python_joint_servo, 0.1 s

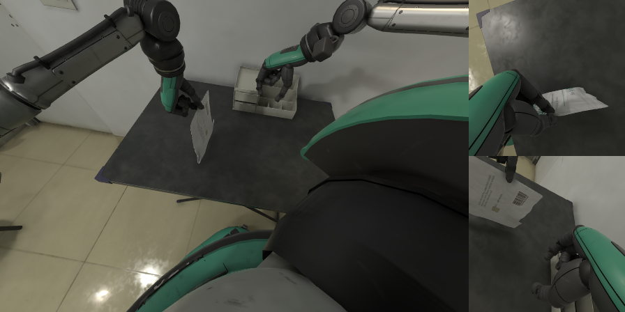R joints 58 121 -54 129 116 -42 -17, 369 -389 997, 0 0 -100, 92 40 0, 24, tips 15 20 124, 15 74 126, 6 44 74, -10 40 66, -21 39 60. L joints 88 -4 -74 77 72 -97 143, 453 -194 973, -17 -63 -76, -39 -66 64, 0, tips 14 -40 125, 16 -53 126, 6 -45 63, -10 -43 56, -22 -42 51. Torso joints 238. Camera 116 -46 1276, 40 -38 -84, -59 -80 8
right.servo_j([1.004, 2.117, -0.949, 2.243, 2.026, -0.737, -0.303])
right.gripper.move(0.024)
right.move_thumb(0.015, 0.020, 0.124)
right.move_index(0.015, 0.074, 0.126)
right.move_middle(0.006, 0.044, 0.074)
right.move_ring(-0.010, 0.040, 0.066)
right.move_little(-0.021, 0.039, 0.060)
left.servo_j([1.535, -0.069, -1.292, 1.337, 1.259, -1.686, 2.490])
left.gripper.move(0.000)
left.move_thumb(0.014, -0.040, 0.125)
left.move_index(0.016, -0.053, 0.126)
left.move_middle(0.006, -0.045, 0.063)
left.move_ring(-0.010, -0.043, 0.056)
left.move_little(-0.022, -0.042, 0.051)
torso.move(0.238)

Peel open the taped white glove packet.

right.servo_j([0.991, 2.077, -0.945, 2.273, 2.006, -0.728, -0.324])
right.move_thumb(0.015, 0.019, 0.124)
right.move_index(0.014, 0.074, 0.125)
right.move_ring(-0.010, 0.040, 0.067)
right.move_little(-0.021, 0.039, 0.059)
left.servo_j([1.557, -0.106, -1.318, 1.237, 1.365, -1.642, 2.564])
left.move_thumb(0.016, -0.058, 0.118)
left.move_index(0.019, -0.037, 0.120)
left.move_middle(0.006, -0.044, 0.063)
torso.move(0.237)
